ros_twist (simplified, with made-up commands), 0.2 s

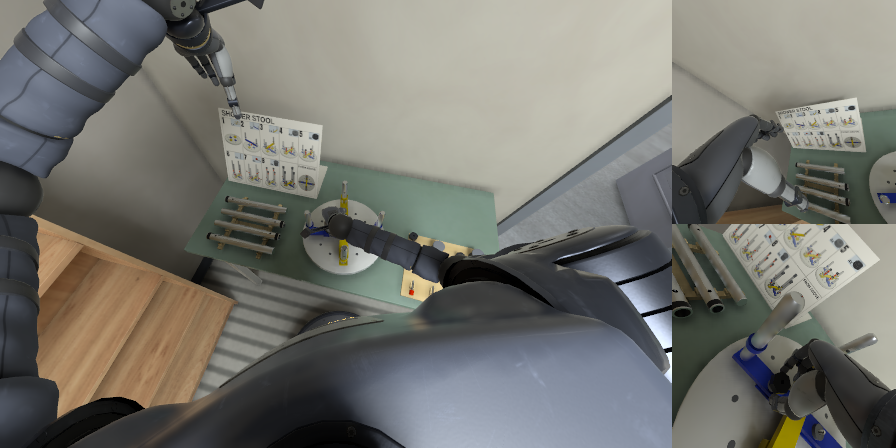R 479 -129 71, 0 0 -100, 100 -10 0, 21, tips 15 21 124, 16 70 125, 7 44 70, -10 41 63, -22 40 57. L 603 25 539, 0 0 -100, -100 0 0, 96, tips 15 12 123, 21 -106 124, 4 -106 125, -13 -107 122, -28 -104 102. Base. Head -20 62. Camera 111 -22 819, 44 -16 -88, -34 -94 0

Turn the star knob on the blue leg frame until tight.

right_twist: {linear: {x: 0.000, y: 0.000, z: 0.000}, angular: {x: 0.00, y: 0.00, z: 0.00}}
right_gripper: {position: 0.014}
right_thumb: {thumb_x: -0.065, thumb_y: 0.035, thumb_z: 0.004}
right_index: {index_x: 0.065, index_y: -0.033, index_z: 0.003}
right_middle: {middle_x: 0.000, middle_y: 0.000, middle_z: 0.000}
right_ring: {ring_x: 0.000, ring_y: 0.000, ring_z: 0.000}
right_little: {little_x: 0.000, little_y: 0.000, little_z: 0.000}
left_twist: {linear: {x: 0.000, y: 0.000, z: 0.000}, angular: {x: 0.00, y: 0.00, z: 0.00}}
left_gripper: {position: 0.096}
left_thumb: {thumb_x: 0.000, thumb_y: 0.000, thumb_z: 0.000}
left_index: {index_x: 0.000, index_y: 0.000, index_z: 0.000}
left_middle: {middle_x: 0.000, middle_y: 0.000, middle_z: 0.000}
left_ring: {ring_x: 0.000, ring_y: 0.000, ring_z: 0.000}
left_little: {little_x: 0.000, little_y: 0.000, little_z: 0.000}
cmd_vel: {linear: {x: 0.000, y: 0.000}, angular: {z: 0.00}}
head: {pan: 0.00, tilt: 0.00}
